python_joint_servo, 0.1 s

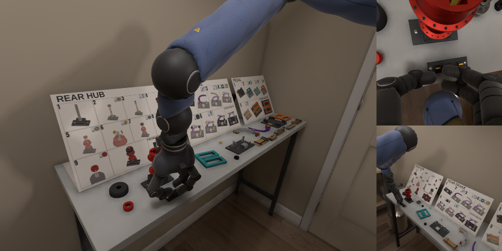R joints 115 28 -133 110 -67 3 -70, 739 -244 29, 8 -24 -97, -57 -81 15, 8, tips 0 -16 158, 15 14 160, -15 14 160. Torso joints 674. Base. Camera 548 162 421, 34 -86 -38, -92 -39 7
arm.servo_j([2.014, 0.487, -2.323, 1.925, -1.165, 0.051, -1.220])
arm.gripper.move(0.008)
arm.move_thumb(0.000, -0.016, 0.158)
arm.move_index(0.015, 0.014, 0.160)
arm.move_middle(-0.015, 0.014, 0.160)
torso.move(0.674)
base.move(0.000, 0.000, 0.000)

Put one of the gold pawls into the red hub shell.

arm.servo_j([1.976, 0.498, -2.296, 1.908, -1.184, 0.028, -1.232])
arm.gripper.move(0.009)
arm.move_thumb(0.000, -0.017, 0.158)
arm.move_index(0.015, 0.015, 0.160)
arm.move_middle(-0.015, 0.015, 0.160)
base.move(0.000, 0.000, -0.001)
